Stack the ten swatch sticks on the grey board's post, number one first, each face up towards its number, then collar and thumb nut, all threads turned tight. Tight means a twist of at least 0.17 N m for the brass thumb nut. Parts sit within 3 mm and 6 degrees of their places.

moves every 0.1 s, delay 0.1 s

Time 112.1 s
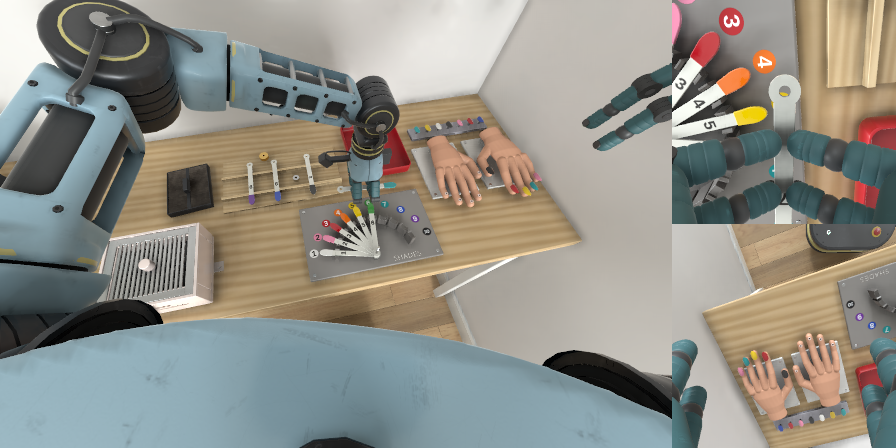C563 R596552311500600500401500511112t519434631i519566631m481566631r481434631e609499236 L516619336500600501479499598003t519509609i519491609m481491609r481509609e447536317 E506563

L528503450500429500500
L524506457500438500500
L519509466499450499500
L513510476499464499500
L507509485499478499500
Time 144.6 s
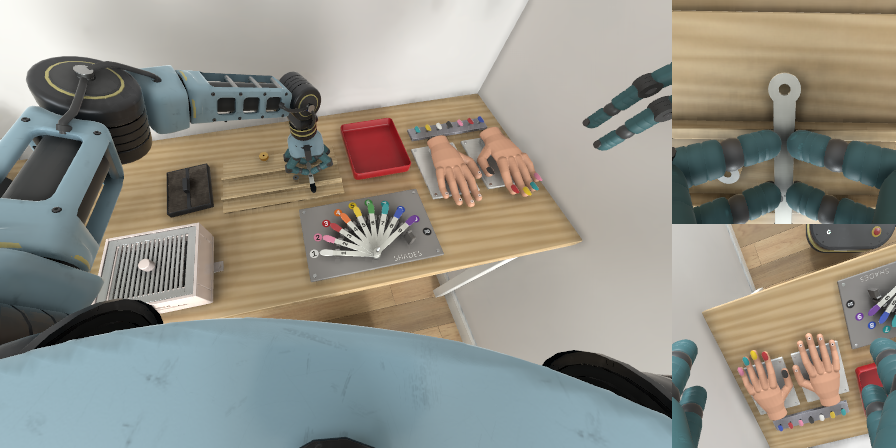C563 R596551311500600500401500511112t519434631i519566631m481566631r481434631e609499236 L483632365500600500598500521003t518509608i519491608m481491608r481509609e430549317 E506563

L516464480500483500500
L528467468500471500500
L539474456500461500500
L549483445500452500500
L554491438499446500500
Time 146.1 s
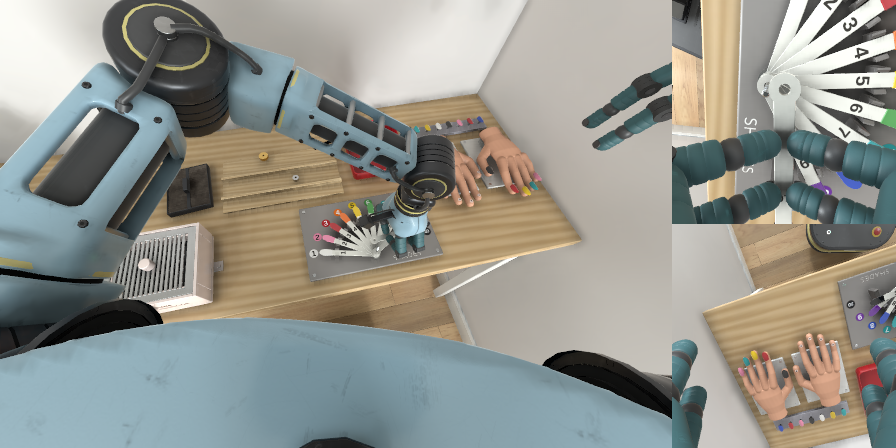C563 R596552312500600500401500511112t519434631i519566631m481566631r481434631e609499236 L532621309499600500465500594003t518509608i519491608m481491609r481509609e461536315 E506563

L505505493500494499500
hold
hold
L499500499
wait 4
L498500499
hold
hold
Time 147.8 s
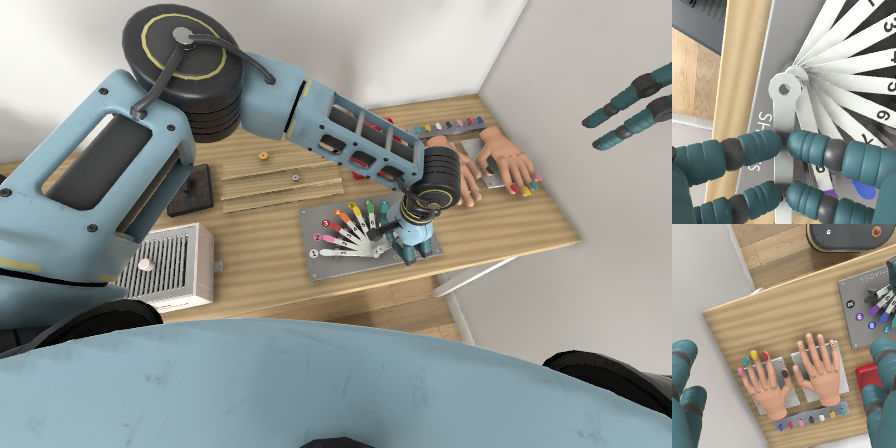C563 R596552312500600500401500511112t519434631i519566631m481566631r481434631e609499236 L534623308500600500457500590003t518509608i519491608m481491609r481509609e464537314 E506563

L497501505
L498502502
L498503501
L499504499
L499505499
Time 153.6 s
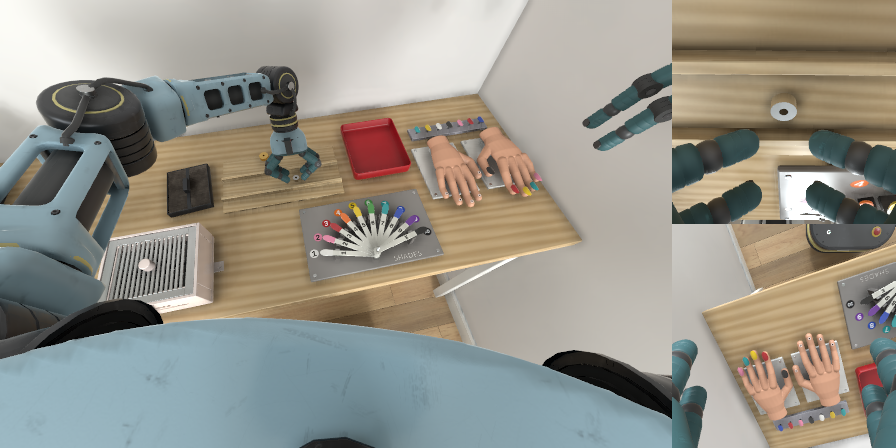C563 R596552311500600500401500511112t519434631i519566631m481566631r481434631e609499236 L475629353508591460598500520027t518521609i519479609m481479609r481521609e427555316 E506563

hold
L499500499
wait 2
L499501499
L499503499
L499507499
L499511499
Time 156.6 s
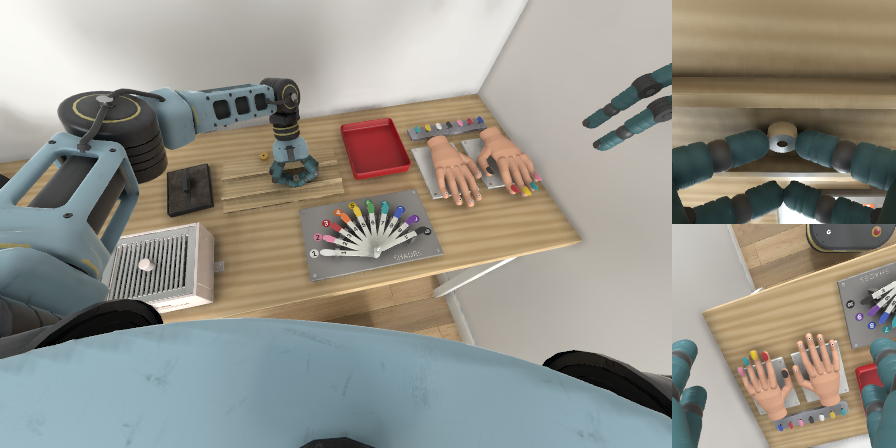C563 R596552312500600500401500511112t519434631i519566631m481566631r481434631e609499236 L475635353508592461598500520014t518514609i519484608m481493609r481507609e429558316 E506563

Lm500501498
L499499498m500502498
L499496499m500502499
L499489498
L500479498t500499500i500502500m500501500r500499500
L504470493e492483501
L511464486i500502499e491477501
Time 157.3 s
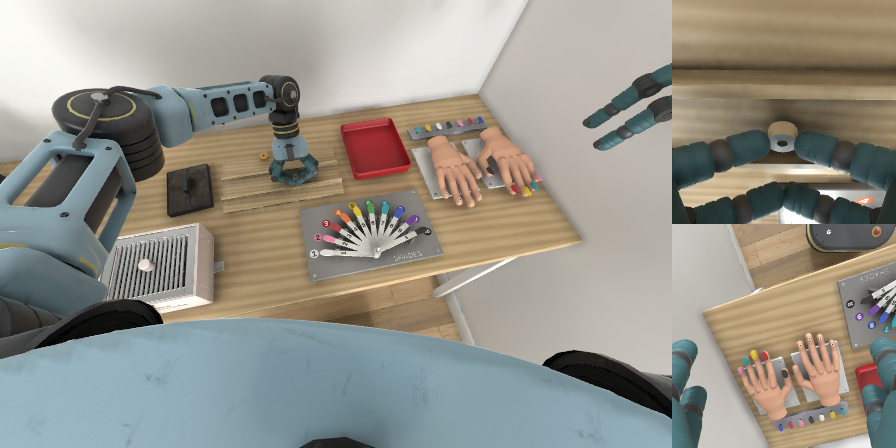C563 R596552311500600500401500511112t519434631i519566631m481566631r481434631e609499236 L475633353508591460598500520012t518513608i519485608m481493608r481506608e428557316 E506563

L521464474r500499499e491478501
L531469462
L541477451
L549485442
L554492436
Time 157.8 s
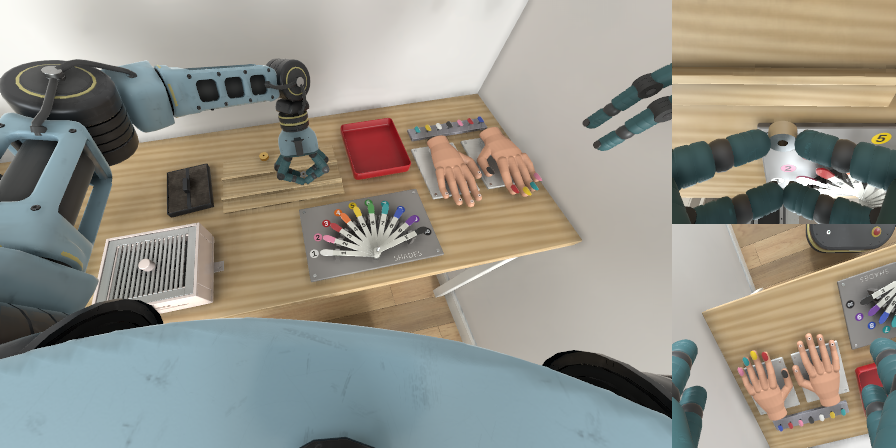C563 R596551311500600500401500511112t519434631i519566631m481566631r481434631e609499236 L485620341508592461598500520013t518513609i519485609m481493608r481507608e424548316 E506563

L557496433t500498499i500503499m500502499r500498499
L557499432
L558499431i500503498
L556500432t500498499m500502499
L553500435e541499504
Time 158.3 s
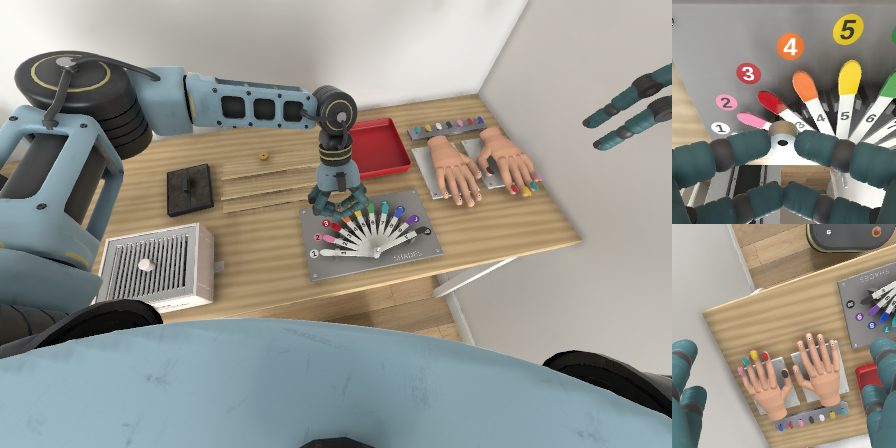C563 R596552311500600500401500511112t519434631i519566631m481566631r481434631e609499236 L505619318507592461598501520012t518513609i519485609m481493608r481506608e431548317 E506563

L546501443e539500501
Re500499502 L538502454
L527503467
L516504479
L508502489
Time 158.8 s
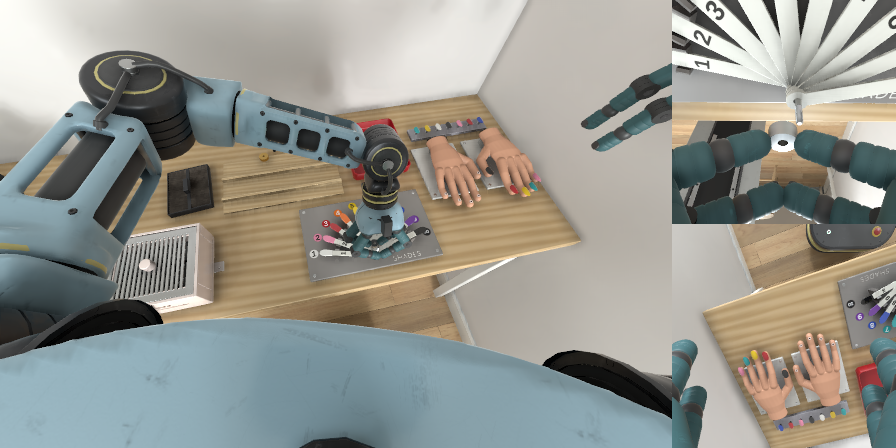C563 R596552312500600500401500511112t519434631i519566631m481566631r481434631e609499236 L522620298507592460598501520012t518513609i519485608m481493608r481506608e445549318 E506563

Li500502499
hold
hold
hold
L499499501
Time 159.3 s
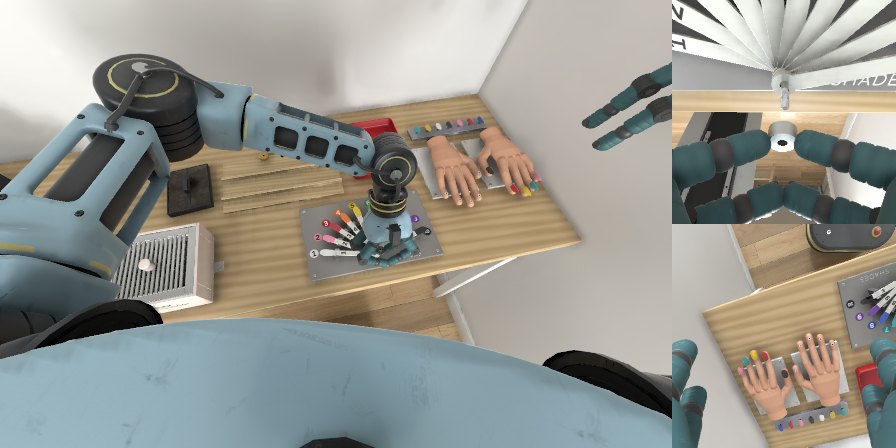C563 R596552312500600500401500511112t519434631i519566631m481566631r481434631e609499236 L525620295508591460598500520012t518513609i519485609m481493608r481506608e447549318 E506563

L498499503
L497500506
L497500508
L498501507
L498501506
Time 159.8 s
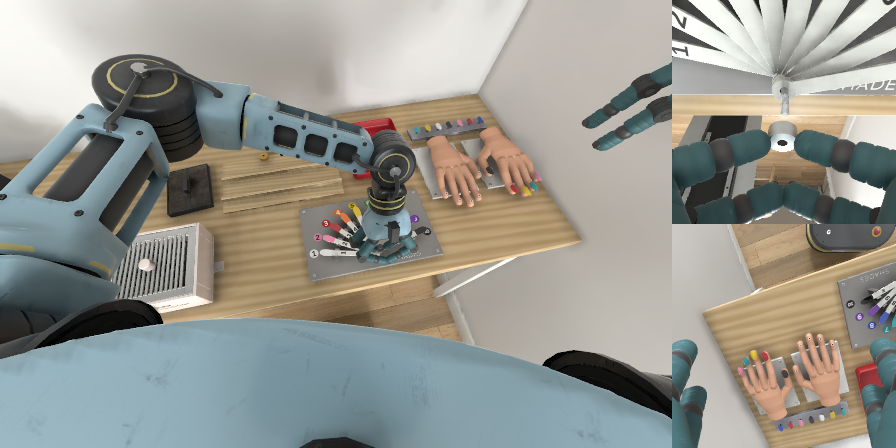C563 R596552312500600500401500511112t519434631i519566631m481566631r481434631e609499236 L524620297508591460598500520012t518513609i519485609m481493608r481506608e446549318 E506563

L499502503
L499503501
L499504500
L499505499
L499506499
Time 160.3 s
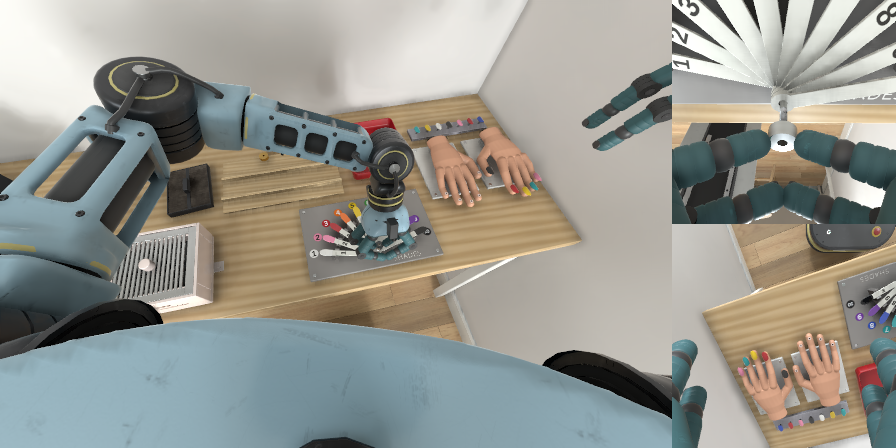C563 R596552312500600500401500511112t519434631i519566631m481566631r481434631e609499236 L524621298508591460598500520012t518513609i519485609m481493608r481506608e446550318 E506563

L499507499
L499509499
L498511499
L498510499
L499508499
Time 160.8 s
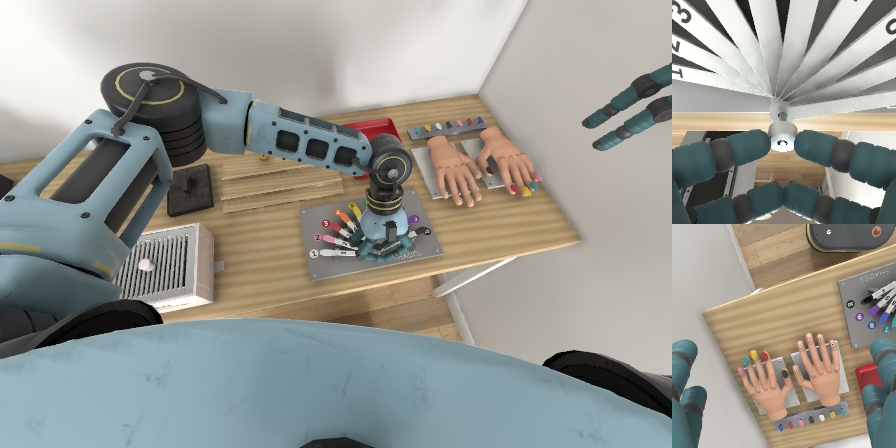C563 R596552312500600500401500511112t519434631i519566631m481566631r481434631e609499236 L524624298508591460598500520012t518513609i519485609m481493608r481506608e447552318 E506563

hold
L499502499
hold
hold
hold
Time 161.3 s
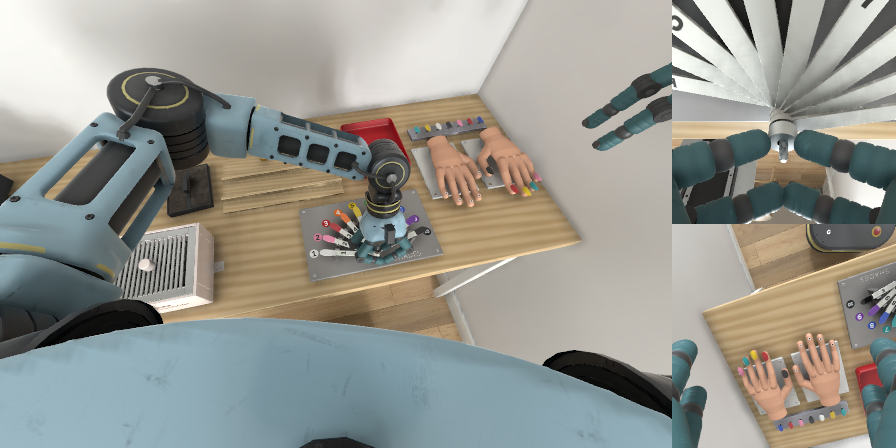C563 R596552312500600500401500511112t519434631i519566631m481566631r481434631e609499236 L524627298508591460598500520012t518513609i519485609m481493608r481506608e447553318 E506563

hold
Lt500499500i500501499m500501500r500499500
Lt500501500i500501500m500500499r500500499
Lt500502500i500498500m500498500r500502500
Lt500504500i500496500m500496500r500504500
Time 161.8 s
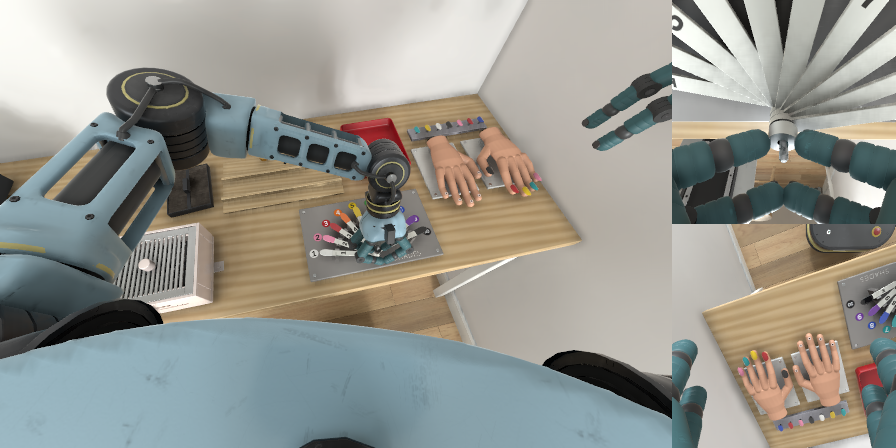C563 R596552312500600500401500511112t519434631i519566631m481566631r481434631e609499236 L524627298508591460598500520013t518514609i519485609m481493608r481507609e447553318 E506563

Lt500509499i500490500m500487500r500514500
Lt500507500i500493500m500487500
Li500497500r500511500
Lm500495500
hold
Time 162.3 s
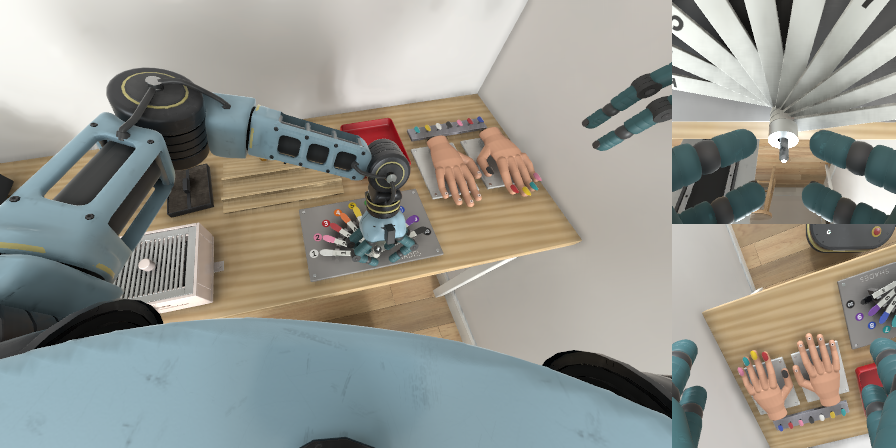C563 R596552312500600500401500511112t519434631i519566631m481566631r481434631e609499236 L524627298508591460598500520028t518522609i519477609m481480609r481520609e447553318 E506563

hold
L499497499
L499493499
L499485499
L499474499
L499466499
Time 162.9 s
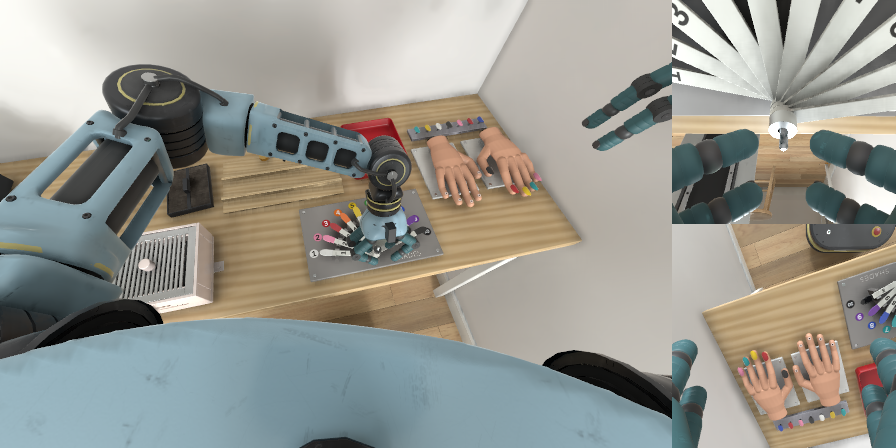C563 R596552312500600500401500511112t519434631i519566631m481566631r481434631e609499236 L524624298508591460598500520028t518522609i519478609m481479609r481521609e447552318 E506563

L499461500
L499464499e496481500
L499471499e498483500
L499481499
hold
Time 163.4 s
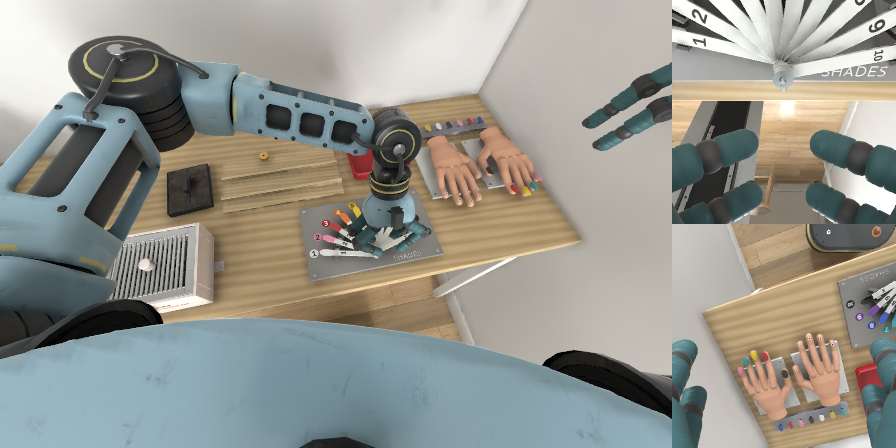C563 R596552312500600500401500511112t519434631i519566631m481566631r481434631e609499236 L524611298508591460598500520028t518522609i519478609m481479609r481521609e445545318 E506563

hold
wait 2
Lm500499501r500500501
Lt500505507i500495507m500494507r500505507
Lt500518518i500482518m500481518r500519518
Lt500532522i500466522m500465522r500535522
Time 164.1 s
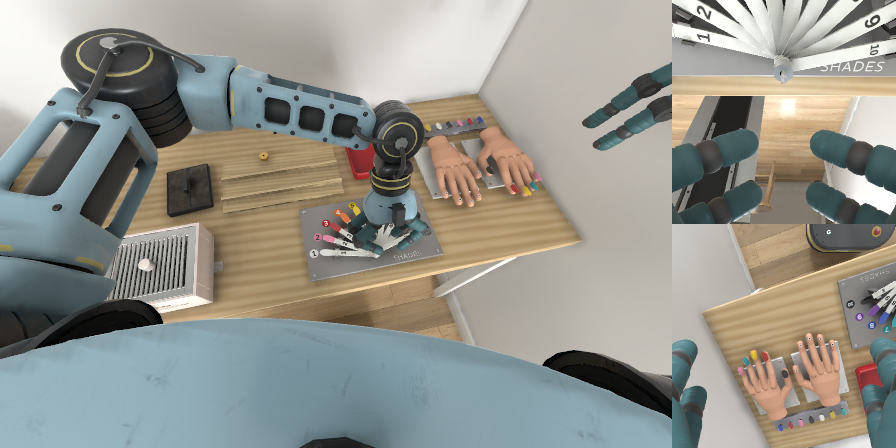C563 R596552312500600500401500511112t519434631i519566631m481566631r481434631e609499236 L524609298508591460598500520029t519523610i519478610m481478610r481522610e445543318 E506563

Lt500536516i500465517m500464517r500536517
Lt500525506i500470507m500470507r500530507
Lt500513501
Lt500506499
hold
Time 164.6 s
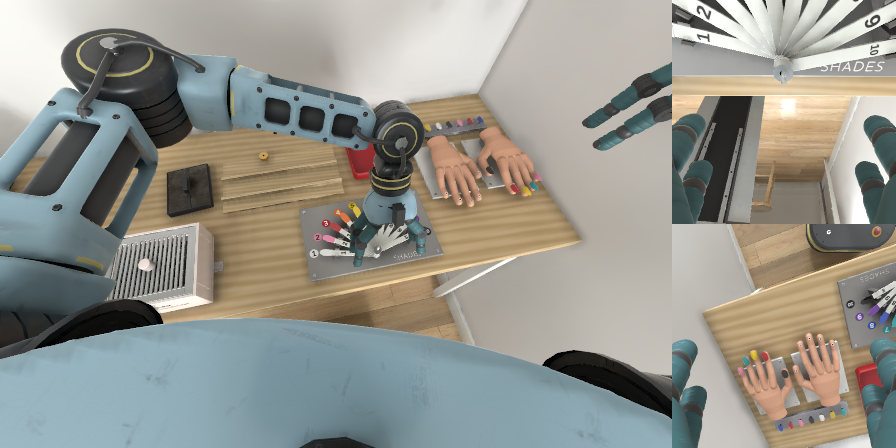C563 R596552312500600500401500511112t519434631i519566631m481566631r481434631e609499236 L524609298508591460598500520112t518563632i519436631m481436631r481565631e445543318 E506563

L498499500t500496499i500506500m500506500r500494500
L494499503t500489500i500512500m500512500r500488500
L489499509t500489500i500512500m500512500
L478500520501500500500t500489500i500511500m500511500r500489500
L467500532502500500500t500489500i500511500m500511500r500489500
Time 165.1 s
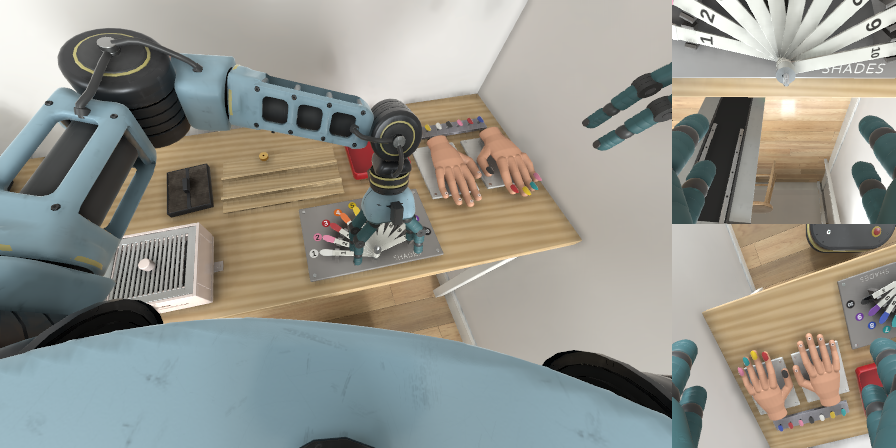C563 R596552312500600500401500511112t519434631i519566631m481566631r481434631e609499236 L523609299508591460598500520097t518556632i519444632m481444631r481557632e444543318 E506563

L454500544504500501500t500489500i500511500m500511500r500489500
L444500553506500501500t500489500i500511500m500511500r500489500
L437500559508500502500t500489500i500511500m500511500r500489500
L435499562509500502500t500489500i500511500m500511500r500489500
L434499563510501503500t500489500i500511500m500511500r500489500
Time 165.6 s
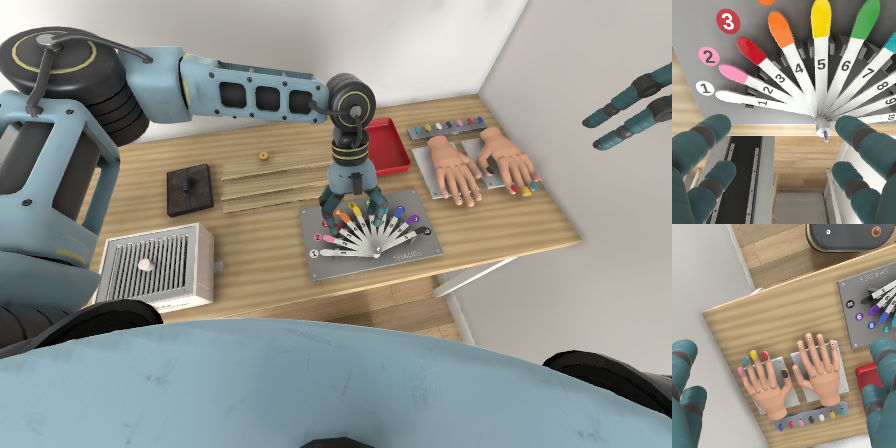C563 R596552312500600500401500511112t519434631i519566631m481566631r481434631e609499236 L507609316508593465598499520066t518540631i519458632m481458631r481542632e430542317 E506563

L434499563511501503500t500488500i500512500m500512500r500489500
L433499563512500503500t500495500i500511500m500511500r500488500e470492489
L433500564512500503500t500494500i500505500m500505500r500495500
L433503564512500503500i500505499m500505499r500494499
L433508563512500503500t500494499i500506499m500505499r500495499
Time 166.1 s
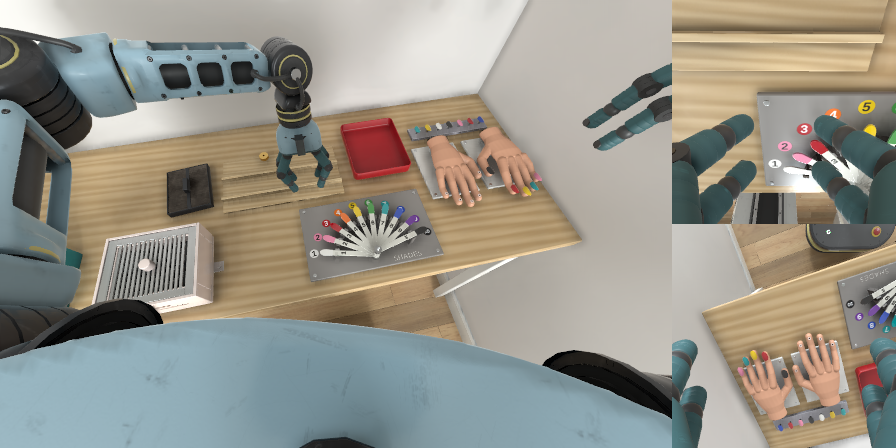C563 R596552311500600500401500511112t519434631i519566631m481566631r481434631e609499236 L482609342505597478598499520039t518527632i519473632m481473631r481527632e416540313 E506563

L436518561512500503500t500499499i500502499m500501499r500498499
L440527557512500503500i500501500m500501500r500499500
L449534548511500503500
L459536538510500503500
L473530525508500503500
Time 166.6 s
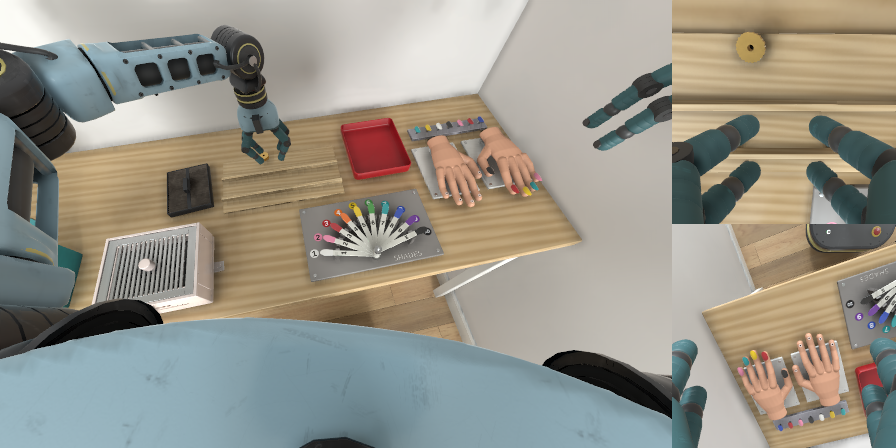C563 R596551311500600500401500511112t519434631i519566631m481566631r481434631e610499236 L458616366502600492598499520033t518524631i519476631m481475631r481525631e411543311 E506563

L484523514506500502500
L493513506
hold
hold
hold
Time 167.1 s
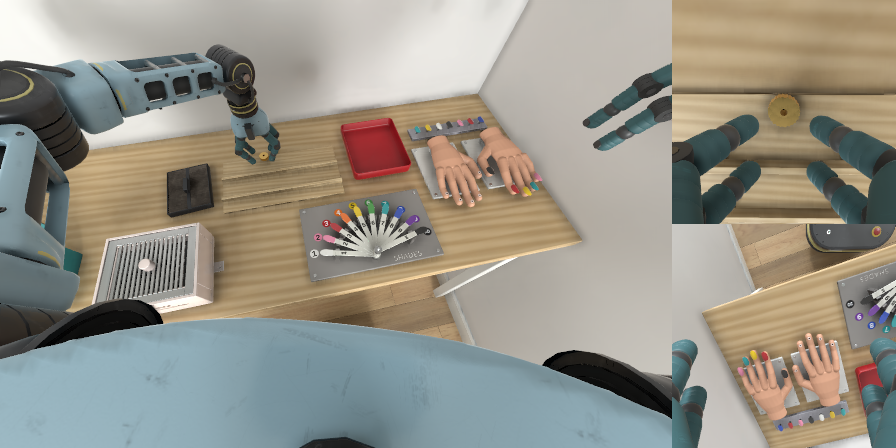C563 R596551311500600500401500511112t519434631i519566631m481566631r481434631e609499236 L451625373500600499598500520033t518525631i519475631m481475631r481525631e411547311 E506563

hold
L500501499
L500503499
L500507499
L500511499
L500514499
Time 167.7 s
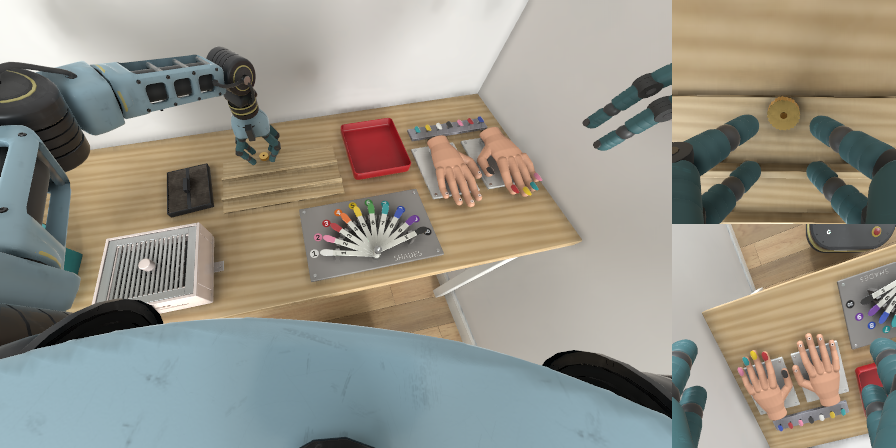C563 R596551311500600500401500511112t519434631i519566631m481566631r481434631e609499236 L451626373500600500598500520033t518525631i519475631m481475631r481525631e412548311 E506563

L500514499
L499511499
L499508499
hold
hold
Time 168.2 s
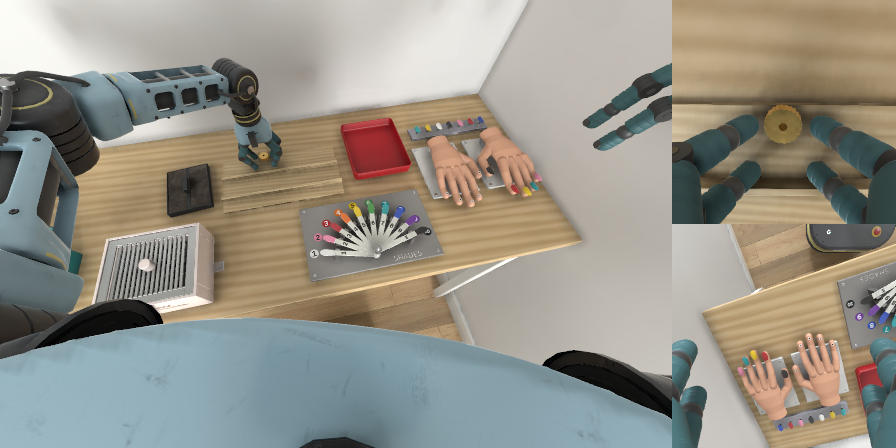C563 R596551311500600500401500511112t519434631i519566631m481566631r481434631e609499236 L451631373500600500598500520033t518525631i519475631m481475631r481525631e413550311 E506563

hold
L500500499
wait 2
Lt500496500i500505500m500505500r500495500
hold
Li500505500r500495500
Lt500496500i500505500m500505500r500495500
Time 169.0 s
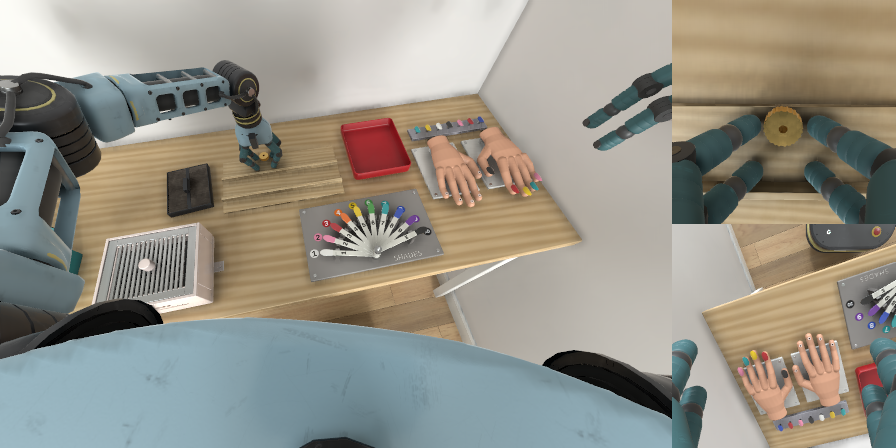C563 R596551311500600500401500511112t519434631i519566631m481566631r481434631e609499236 L451632373500600500598500520027t518521631i519479631m481479631r481521631e413551311 E506563

Lt500496500i500505500m500504500r500495500
Li500505500m500504500r500495500
Lt500501500i500500499m500504500r500495500
Li500500499m500504500r500495500
Lm500504500r500495500
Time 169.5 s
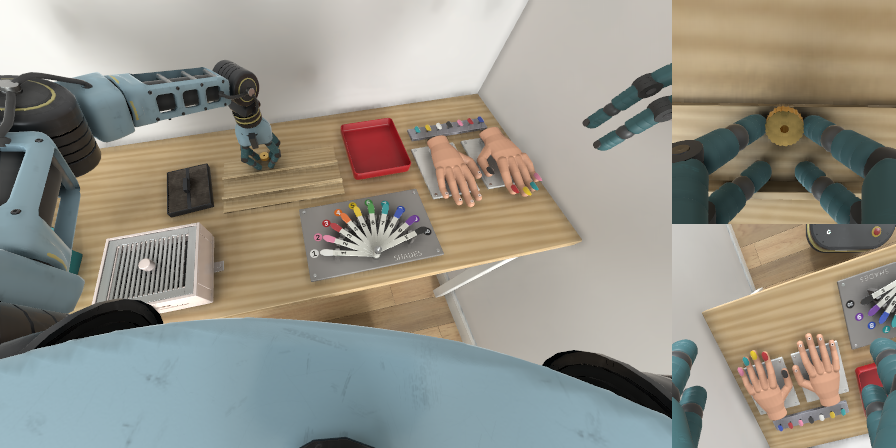C563 R596551311500600500401500511112t519434631i519566631m481566631r481434631e609499236 L451632373500600500598500520022t518520631i519481632m481484631r481515631e413551311 E506563

Lm500504500r500495500
Lm500504500r500495500
Li500499500m500504500r500495500
Lm500504500r500495500
Lm500504500r500495500
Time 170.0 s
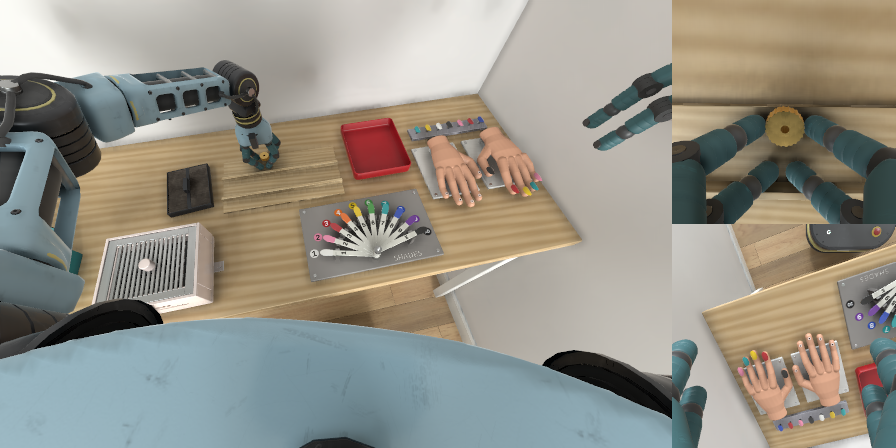C563 R596551311500600500401500511112t519434631i519566631m481566631r481434631e609499236 L451632373500600500598500520024t518521631i519480631m481489631r481509631e413551311 E506563

Lm500504500r500497500
Lt500498500i500503500m500503499r500497499
Lt500494499i500509498m500507497r500492496
Lt500491498i500514496m500512494r500487494
Lt500492497m500512494r500487493
Lt500492497i500513495m500513494
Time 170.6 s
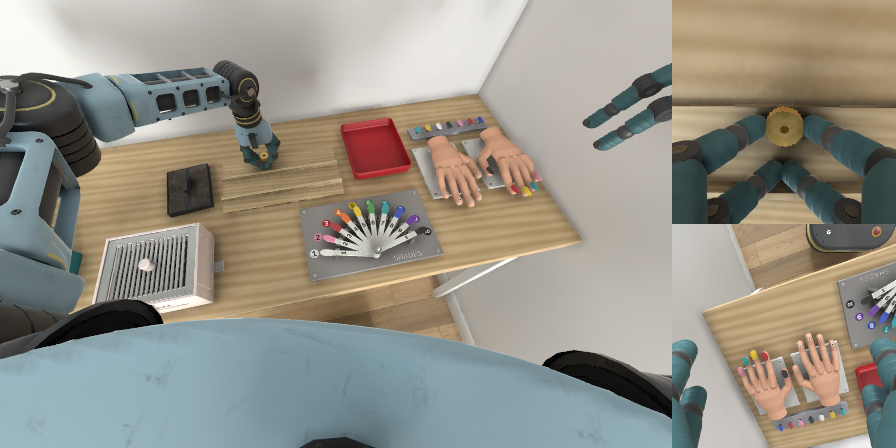C563 R596551311500600500401500511112t519434631i519566631m481566631r481434631e609499236 L451632373500600500598500520021t518518631i519482631m481493631r481504631e413551311 E506563

L499497499
L499494499r500488494
L500486498t500495499i500509497m500509496r500492496
L502476497500498500500t500497500i500505499m500505498r500495498
L507467493500493500500
